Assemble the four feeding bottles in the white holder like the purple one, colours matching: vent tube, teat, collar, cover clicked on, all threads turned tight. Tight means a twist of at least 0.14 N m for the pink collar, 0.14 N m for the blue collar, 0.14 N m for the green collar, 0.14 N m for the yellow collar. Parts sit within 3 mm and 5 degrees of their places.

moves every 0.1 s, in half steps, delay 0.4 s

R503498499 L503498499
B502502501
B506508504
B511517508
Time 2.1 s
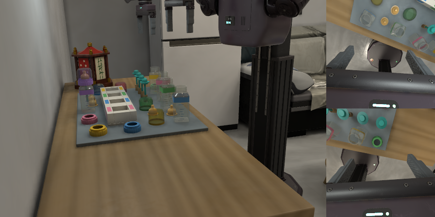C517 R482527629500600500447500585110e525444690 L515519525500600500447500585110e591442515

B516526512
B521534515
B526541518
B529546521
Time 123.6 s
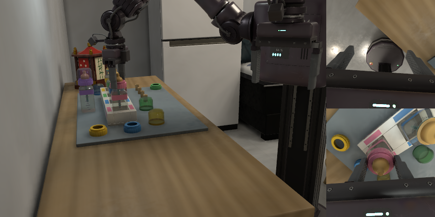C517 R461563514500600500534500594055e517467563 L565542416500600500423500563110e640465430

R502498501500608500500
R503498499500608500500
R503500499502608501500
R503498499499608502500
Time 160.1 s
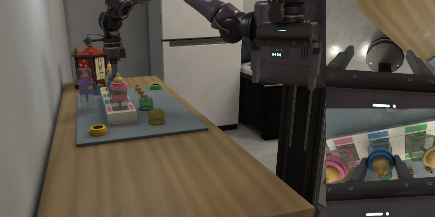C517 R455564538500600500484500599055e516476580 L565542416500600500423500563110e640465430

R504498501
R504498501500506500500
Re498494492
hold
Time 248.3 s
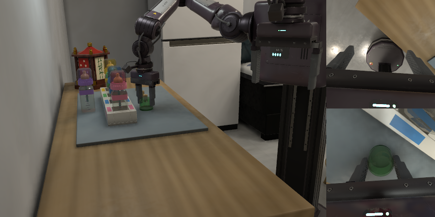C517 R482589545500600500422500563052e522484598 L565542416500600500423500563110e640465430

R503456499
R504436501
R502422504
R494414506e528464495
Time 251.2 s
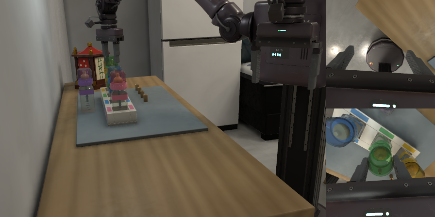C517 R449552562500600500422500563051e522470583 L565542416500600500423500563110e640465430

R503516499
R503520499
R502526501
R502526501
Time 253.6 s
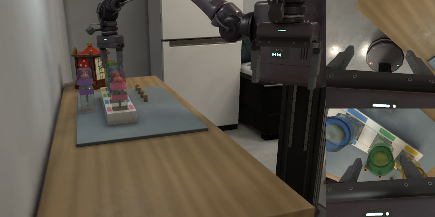C517 R449554562500600500422500563080e522470583 L565542416500600500423500563110e640465430

R559466508e545482526
R582470514e562484544
R595472516e570488549
R592478513e566492544
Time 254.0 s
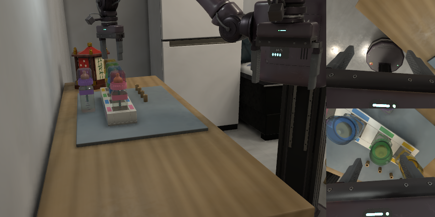C517 R451544563500600500422500563080e527465582 L565542416500600500423500563110e640465430

R568484510500500500500
R542488506
R519494503
hold
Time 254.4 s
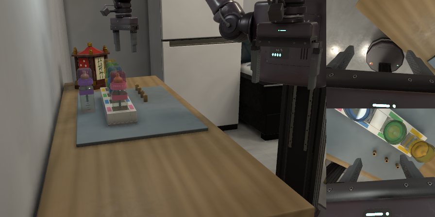C517 R471538566499600500422500563080e542463593 L565542416500600500423500563110e640465430

R504498501
hold
hold
hold
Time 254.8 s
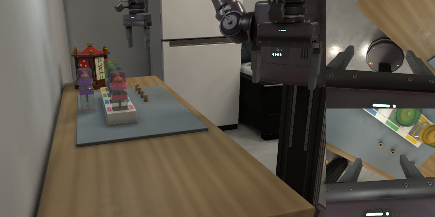C517 R476536567499600500422500563080e547462596 L565542416500600500423500563110e640465430

hold
hold
hold
hold
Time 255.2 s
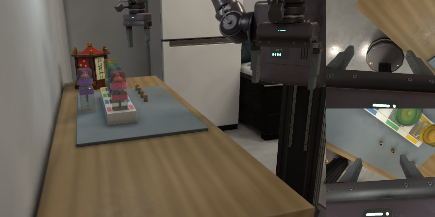C517 R476536567500600500422500563080e547462595 L565542416500600500423500563110e640465430

hold
hold
hold
hold
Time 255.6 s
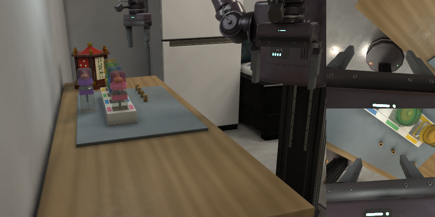C517 R476536567500600500422500563080e547462595 L565542416500600500423500563110e640465430

hold
hold
hold
hold
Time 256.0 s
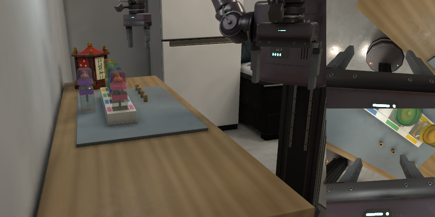C517 R476536567500600500422500563080e547462595 L565542416500600500423500563110e640465430

done
